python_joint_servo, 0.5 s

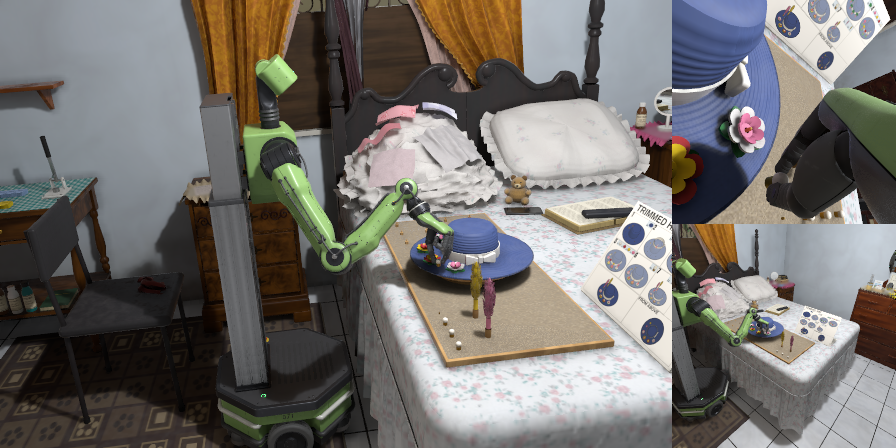R joints 22 33 114 -108 18, 496 -402 128, -15 -30 -94, 87 -49 2, 3, tips 15 33 124, 16 58 125, 7 45 63, -10 44 56. Torso joints 534. Base. Camera 60 -1944 872, 9 93 -36, 99 -12 -7
arm.servo_j([0.376, 0.569, 1.993, -1.888, 0.317])
arm.gripper.move(0.003)
arm.move_thumb(0.015, 0.033, 0.124)
arm.move_index(0.016, 0.058, 0.125)
arm.move_middle(0.007, 0.045, 0.063)
arm.move_ring(-0.010, 0.044, 0.056)
torso.move(0.534)
base.move(0.000, 0.000, 0.000)

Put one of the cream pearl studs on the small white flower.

arm.servo_j([0.340, 0.408, 2.228, -1.894, 0.037])
arm.gripper.move(0.000)
arm.move_thumb(0.016, 0.043, 0.121)
arm.move_index(0.017, 0.050, 0.122)
base.move(0.000, 0.000, 0.001)
